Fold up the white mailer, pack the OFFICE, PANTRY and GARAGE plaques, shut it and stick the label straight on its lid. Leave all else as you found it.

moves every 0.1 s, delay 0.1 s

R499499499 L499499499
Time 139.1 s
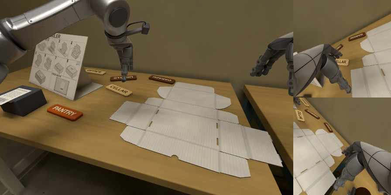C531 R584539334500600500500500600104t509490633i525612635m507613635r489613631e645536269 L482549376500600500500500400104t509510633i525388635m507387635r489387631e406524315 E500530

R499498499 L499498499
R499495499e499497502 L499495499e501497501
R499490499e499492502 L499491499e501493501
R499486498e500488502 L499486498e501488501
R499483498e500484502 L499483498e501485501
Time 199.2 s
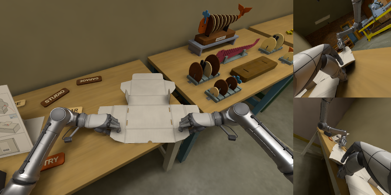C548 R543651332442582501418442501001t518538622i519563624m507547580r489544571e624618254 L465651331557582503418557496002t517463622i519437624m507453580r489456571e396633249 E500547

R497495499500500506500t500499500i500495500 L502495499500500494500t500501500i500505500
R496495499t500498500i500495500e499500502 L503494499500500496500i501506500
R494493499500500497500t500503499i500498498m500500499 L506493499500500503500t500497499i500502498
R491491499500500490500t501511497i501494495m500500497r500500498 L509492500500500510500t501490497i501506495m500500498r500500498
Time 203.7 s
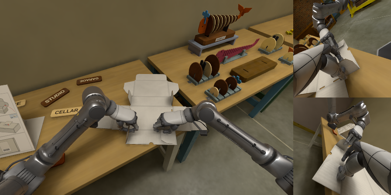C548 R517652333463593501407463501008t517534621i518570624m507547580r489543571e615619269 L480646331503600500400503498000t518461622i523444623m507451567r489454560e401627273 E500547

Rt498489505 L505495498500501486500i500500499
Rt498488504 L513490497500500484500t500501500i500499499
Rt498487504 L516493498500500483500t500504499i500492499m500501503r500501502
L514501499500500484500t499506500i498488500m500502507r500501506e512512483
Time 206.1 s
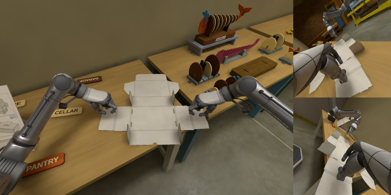C548 R562639347479598501403478506011t517532622i518570624m507547580r489543571e634597270 L453639350521598500402521499011t517468622i518430624m507453580r489457571e390618275 E500547

R534516515 L465516517
R525512510 L474512512
R514506505 L485506506
R506501501
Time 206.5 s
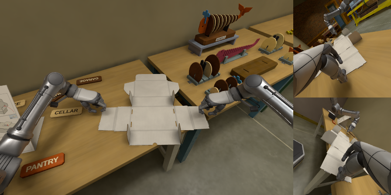C548 R575645353478598501403478506011t517532622i518570624m507547580r489543571e633597270 L439645357521598500402521499011t517468622i518430624m507453580r489457571e387615276 E500547

R501499499
hold
L500500499
hold
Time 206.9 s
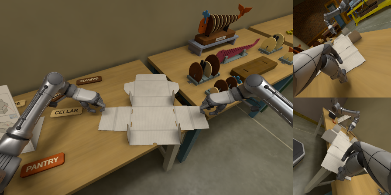C548 R576645354479598501402479506011t517532622i518570624m507547580r489543571e633597271 L439645357521598500402521499011t517468622i518430624m507453580r489457571e386615277 E500547

hold
R499500499 L500499499
hold
hold
hold
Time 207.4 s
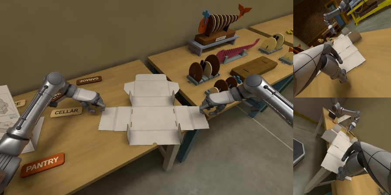C548 R575645354479598501402479506011t517532622i518570624m507547580r489543571e633597271 L439645357521598500402521499011t517468622i518430624m507453580r489457571e386615277 E500547

R501510503500498500500 L504511495500498500500
R503520507500497500500 L507521492500497500500
R503521507500497500500 L507522492500497500500
R502515505500498500500 L505515494
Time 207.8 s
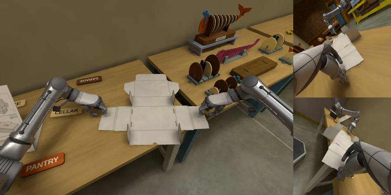C548 R576651356479598500402479504011t517532622i518570624m507547580r489543571e631599273 L440651356521598501402521497011t517468622i518430624m507453580r489457571e387617274 E500547

R501511501 L504512495500499500500
R499509499 L503509497
R497505499 L503505498
R496502499 L503502499
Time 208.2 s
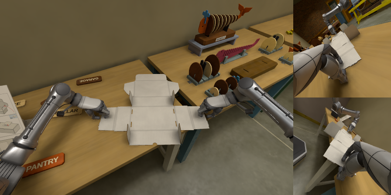C548 R577656357479598500402479502010t517532622i518570624m507547580r489543571e628601275 L442656354521598501402521495011t517468622i518430624m507453580r489457571e389620272 E500547

R495502499 L504502500
R494501499 L505502500
R494501499500499500500 L505502499
R493501499 L504501499
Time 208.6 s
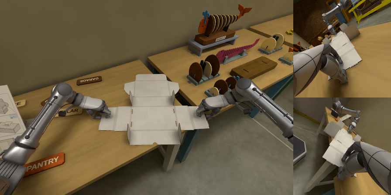C548 R575656357479598500402479502011t517531622i518570624m507547580r489543571e628601276 L444656355520598501402520495011t517469622i518430624m507453580r489457571e390620273 E500547

R491501500500500500500 L500502501
R488501501 L494502502
R483501502t501505500 L488502504
R481500502500500502500t501506500 L485501505500501498500t501497500
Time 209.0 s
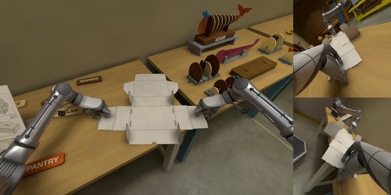C548 R572656358480598500402480502015t516528622i518570624m507547580r489543571e627602276 L442656356520598501402520495013t516470622i518430624m507453580r489457571e389620273 E500547

R484496502500501508500t501507500 L485498504501501492500
R488493501500501513500t501508500 L487494502501500487500t501496500
R494490500501500515500 L493491500501500485500t501495500
R497488499501500512500t502508499 L499488499501501488500
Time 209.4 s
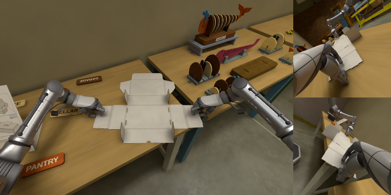C548 R566654358468595501405468503014t516529623i518570624m507547580r489543571e625604276 L437654357532595502405532495014t516472623i518430624m507453580r489457571e388618272 E500547

R495487498500500500500 L505486499500501500500t501493499
R491486498499499488500t502509498 L509486499499500512500t502492498
R487484499500499483500 L512485499499500517500t502490498
R485485499500500482500t502510497 L513486499499500518500t502489497
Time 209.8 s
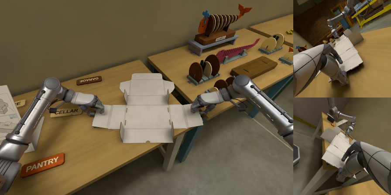C548 R565649358474596500404474502013t516529624i518570624m507547580r489543571e626603277 L438649357527596501404527495016t516473624i518430624m507453580r489457571e387617273 E500547

R484486498500500482500 L515487499499501519500t502488497
R483488498499500482500t502511497 L517488499499501519500t503487497
R483491499499500482500 L517490499500501517500t503486496
R483493499500500484500t502511497 L517493500500500516500
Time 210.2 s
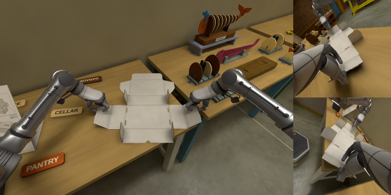C548 R561644358500600500400500503012t516530622i518570624m507547580r489543571e626596283 L442644357499600500400499495015t516473623i518430624m507453580r489457571e386612280 E500547

R484495499500500487500 L515495499499500513500t503485496
R488498498500500491500t502511498 L512498499499501509500
R497502498500500501500 L502502499500501499500t503487497
R507506498500499511500 L493507499500500488500t502488498e498510487
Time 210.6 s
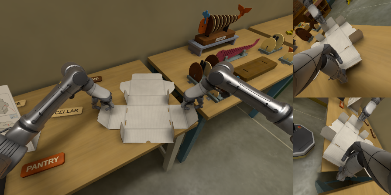C548 R557641359517599500402517503010t517532621i518570624m507547580r489543571e623593290 L446641358483598500402483496010t517468621i518430624m507453580r489457571e389609287 E500547

R513510498500499517500 L487511498500500482500
R514512499500500519500 L486512498500501481500
R512513499500500519500 L487514499501500482500t501492500
R510514499501500518500t502508500 L490515499501500482500
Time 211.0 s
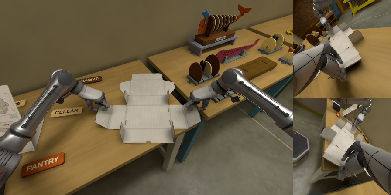C548 R563644359494600500400494503009t517533621i518570624m507547580r489543571e627596284 L441644358506600500400506496007t517464620i518430624m507453580r489457571e386612280 E500547

R508514499501500517500 L492515498500500483500t501494501
R508512499500500516500t501507500 L493513499500500485500t501494500
R511508499500500514500 L488508499500500486500t501494500
R515504498500500512500 L484503498501501488500
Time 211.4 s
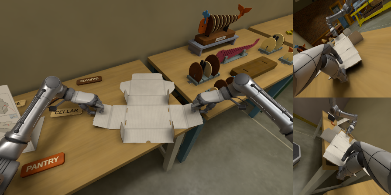C548 R566649359471596501404471502008t517535622i518570624m507547580r489543571e627601278 L437649357529596501404529495008t517466622i518430624m507453580r489457571e386616274 E500547

R512500498500500508500t501503500 L487500498501501493500
Rt499495501 L494498498500500497500t499505500
Rt499493501 L499499499t499507500
Rt499493500
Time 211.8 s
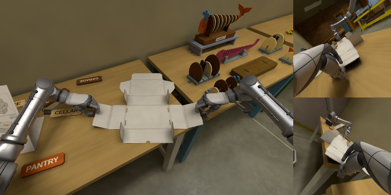C548 R570649358462592501408462502005t517537622i518570624m507547580r489543571e626603275 L433649357538593502407538496006t517463622i518430624m507453580r489457571e385617272 E500547

R500500500 L501500500
R500507499500500501500 L501507499500500498500
R499514498500500503500 L503514498500500497500t500501500
R496512498 L506512498
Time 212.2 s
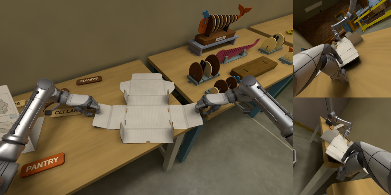C548 R570651358461592501408461503011t517532622i518570624m507547580r489543571e626604276 L433651357539592501408539496010t517467622i518430624m507453580r489457571e386617272 E500547

R493505499 L508505499500500499500
R489501499e498500504 L510501499
R487499499500500501500 L512499499501500499500
R488497499500500505500 L512497499501500495500
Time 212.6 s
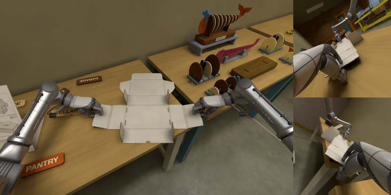C548 R566654358459591501409459502011t517532622i518570624m507547580r489543571e624605276 L437654357541591501409541496011t517468622i518430624m507453580r489457571e388619272 E500547

R490496499501500509500 L510496499500500492500
R494498499 L506498499500500494500
R497498499500500503500
L500499499
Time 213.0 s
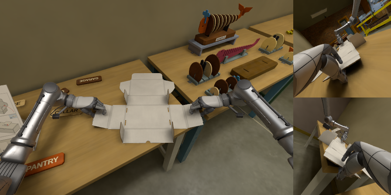C548 R562653358452588501412452502011t517532622i518570624m507547580r489543571e622607276 L441652357548588502412548496011t517468622i518430624m507453580r489457571e391621272 E500547

hold
Rt500501500i500498500 L500499499500500499500t500499500i500502500
R500499500500500502500t500504500i500495500 L500499500500500497500t501496500i501505500
R500498501501500505500 L500498501501500494500
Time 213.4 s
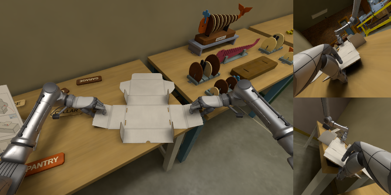C548 R562652358451587501413451502010t517532622i518569624m507547580r489543571e622608276 L441652357549587502413549496010t517468622i518431624m507453580r489457571e391621272 E500547

R500496501501500507500t501504500i501495500 L500496501501500493500t501496500i501505500
R499495500500500507500t501504500i501495500 L500495500500500493500t501496500i500505500
R499495499500500507500t501504500i501495500 L501494499500500493500t501496500i500505500
R499495499500500507500t501504500i500495500 L502495499501500493500t501496500i500505500
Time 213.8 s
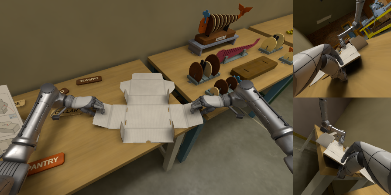C548 R562651359443582502418443502002t517537622i519563624m507547580r489543571e620609276 L442651357557582502418557496002t517463622i519437624m507453580r489457571e392621273 E500547

R498495498500500507500t500499500i500495500 L502495499501500493500t500501500i501505500
R496494499500500506500i500495500 L503494499500500494500i501505499
R493488499500500500500t500504499i500497498 L506488499500500500500t500497499i500503498
R490480499500500494500t501510497i501494495m500500497r500500498 L510480499500500506500t501490497i501506495m500500497r500499498
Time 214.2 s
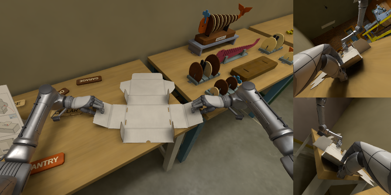C548 R561649359436577502423436502000t517536622i519557624m507547580r489543571e619611276 L443648357564577503424564497000t517463622i520443624m507453580r489457571e393622273 E500547

R487475498500500488500t501515495i502490493r500500497 L513475498499500512500t502484495i502510493r500500497
R484473498500500485500t501516494i502490494m500500496 L516474498499500515500t501485494i502510494m500500496r500500497
R481474499500500483500t502516494m500500497r500500497e512476512 L518475499499500517500t501485495i501508496r500500497
R479477499499500482500t502516494m500500497r500501497 L520477500499500518500t501485495m500500497r500500497
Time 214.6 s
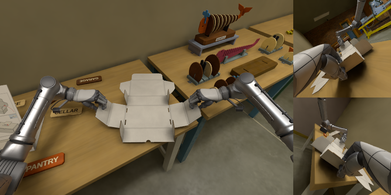C548 R556639359451587501413451502000t518539622i521553621m507548576r489544568e623606277 L448639358549587502413549496000t518461621i521447621m507452578r489456568e390620274 E500547

R477478499499500482500t501516495i501493496m500500497r500501497 L523478500499500518500t501485495m500500497r500499497
R474479499499501482500t502516495m500500497r500501497 L526479500500500518500t502485495m500500497r500499497
R472481499500501482500t502516495m500500497r500501497 L528482499500500518500t502484494m500500497r500499497
R471484499500500482500t501516494m500500497r500501497 L529484499499500518500t502484494m500500497r500499497
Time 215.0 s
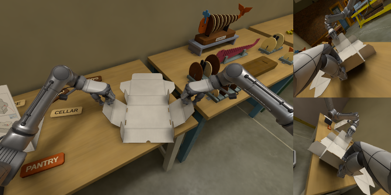C548 R547631358477597500403477503000t518539622i521553621m507549575r489546564e626595284 L457631358523597501403523496000t518461622i520447621m507450576r489455563e389613281 E500547

R469487499500500482500t502516494m500500497r500501497 L531487499499500518500t502484494m500500497
R467490499500500482500t502516494m500500497 L533490500500500518500t502484494m500500497r500499498
R466493498500500483500t502516494m500500497 L533493499500500516500t502485494m500500497r500499499
R467496498500501485500t502516494 L532496499500499514500t502485494
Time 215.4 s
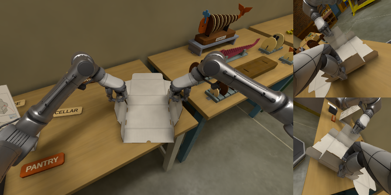C548 R535626358504600500400504502000t518539622i520553621m507551572r489547560e619588296 L469626358496600500400496496000t518461622i520447621m507449573r489454560e395606294 E500547

R468499499500501488500t502516494 L531499499500499512500t502485494m500501498
R472501499500500491500t502516494 L528502499500500509500t502485494
R482501498500500495500t502515494m500498499 L517501498500500505500t502485494m500502499
Rt502516494 L506500498t502485494i502509494m500502499
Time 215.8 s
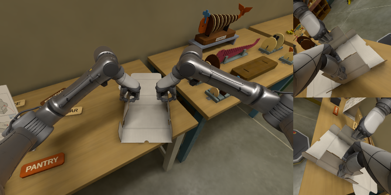C548 R524626358521598500402521502000t518539622i520553621m507552571r489547560e607585307 L480626358479598499402479496000t518461622i520445622m507449570r489454560e406602303 E500547

Rt502516493 Lt502485494m500501498
Rt502516493m500498499 Lt502485494m500501498
R502499500500500502500t501512495i501494496m500499499 L498498499t501489495i501507495
R513498500500500506500t500504499i500498499m500500501 L487497499500501495500t500497499i500503499m500500501
